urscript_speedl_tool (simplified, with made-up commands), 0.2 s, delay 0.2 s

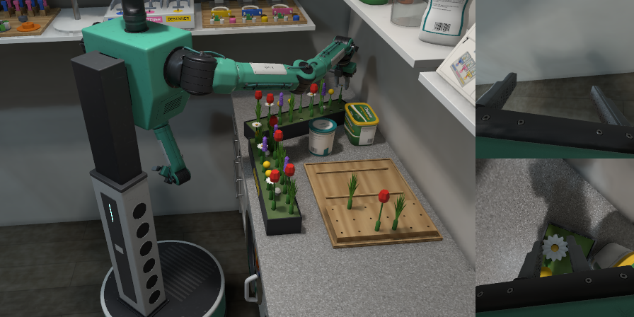R 453 877 1865, 14 97 21, 82 1 -58, 36. L -396 1353 1864, -54 44 72, 75 64 16, 110. Base. Camera 1939, -1 56 83, 100 2 0

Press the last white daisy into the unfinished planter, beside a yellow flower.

right: speedl(in_tool([-0.015, -0.003, 0.050, 0.00, 0.00, 0.00]), a=5)
right: rq_move(195)
left: speedl(in_tool([0.000, 0.000, 0.000, 0.00, 0.00, 0.00]), a=5)
left: rq_move(0)
set_base([0.000, 0.000, 0.00])
